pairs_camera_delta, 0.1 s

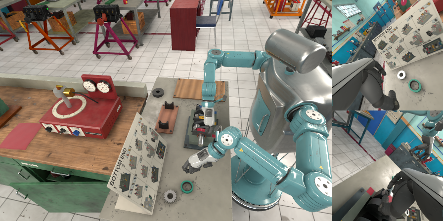R 227 107 1022, 7 71 70, -15 70 -70, 11, tips 17 28 107, 17 66 108, 7 43 74. L 130 246 790, 8 71 70, 96 -24 13, 31, tips 16 -15 108, 16 -79 109, 6 -44 74. Base. Camera 938, -7 -71 -70

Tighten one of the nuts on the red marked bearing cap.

R: position x=+0 y=+1 z=+1 rotation rx=+0.0 ry=+0.0 rz=+0.0 grip=-7 thumb thumb_x=+1 thumb_y=+5 thumb_z=+0 index index_x=+1 index_y=-5 index_z=+0 middle middle_x=+0 middle_y=+0 middle_z=+0 | L: position x=+0 y=+0 z=+0 grip=-1 thumb thumb_x=+0 thumb_y=+0 thumb_z=+0 index index_x=+0 index_y=+0 index_z=+0 | base forward=+0 left=+0 turn_left=+0.0
